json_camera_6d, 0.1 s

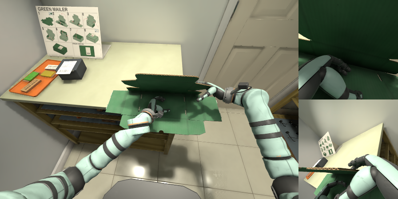R 185 -31 519, -97 24 3, -14 -64 75, 81, tips 13 -11 103, 18 89 104, 4 86 106. L 79 26 600, 82 6 57, 33 77 -55, 50, tips 13 -8 104, 18 -70 106, 3 -71 105. Base. Head 7 43. Camera 1329, -2 -61 -79
{"right": {"position": [0.185, -0.031, 0.519], "rotation": [-0.201, -0.724, -0.660, -0.142, -0.645, 0.751], "gripper": 0.081, "thumb": [0.013, -0.011, 0.103], "index": [0.018, 0.089, 0.104], "middle": [0.004, 0.086, 0.106]}, "left": {"position": [0.079, 0.026, 0.600], "rotation": [0.472, -0.638, -0.608, 0.328, 0.768, -0.551], "gripper": 0.050, "thumb": [0.013, -0.008, 0.104], "index": [0.018, -0.070, 0.106], "middle": [0.003, -0.071, 0.105]}, "base": [0.000, 0.000, 0.000], "head": [0.120, 0.751]}

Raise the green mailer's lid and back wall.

{"right": {"position": [0.189, -0.058, 0.525], "rotation": [-0.171, -0.818, -0.549, -0.128, -0.534, 0.836], "gripper": 0.081, "thumb": [0.013, -0.010, 0.103], "index": [0.018, 0.088, 0.104], "middle": [0.003, 0.086, 0.106]}, "left": {"position": [0.078, 0.032, 0.608], "rotation": [0.475, -0.661, -0.581, 0.332, 0.746, -0.578], "gripper": 0.049, "thumb": [0.013, -0.008, 0.104], "index": [0.018, -0.071, 0.106], "middle": [-0.005, -0.067, 0.105]}, "base": [0.000, 0.000, 0.000], "head": [0.120, 0.751]}
